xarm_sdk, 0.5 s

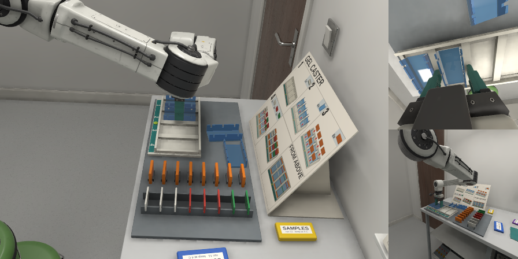R 670 259 50, 0 0 -100, -1 -100 0, 64. Base. Camera 686 -802 707, 3 82 -57, 100 0 5
arm.set_servo_cartesian([670.3, 259.1, 50.0, 179.9, 0.1, -0.6])
arm.set_gripper_position(575)
base.move(0.0, 0.0, 0.0)

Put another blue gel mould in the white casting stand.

arm.set_servo_cartesian([725.5, 227.7, 77.3, 180.0, 0.0, 2.9])
arm.set_gripper_position(629)
base.move(0.0, 0.1, 0.0)
